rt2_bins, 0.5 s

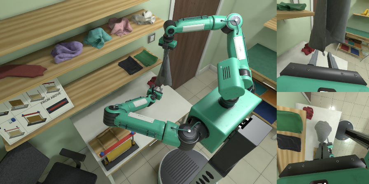R 574 -93 600, -1 0 -100, -94 -33 1, 2. L 546 -32 303, 38 -86 -35, -92 -39 -3, 32. Base. Camera -85 673 1405, 50 -39 -77, -63 -78 -1

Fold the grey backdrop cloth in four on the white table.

0 128 128 128 128 128 128 255 133 116 123 128 128 128 180 128 128 128
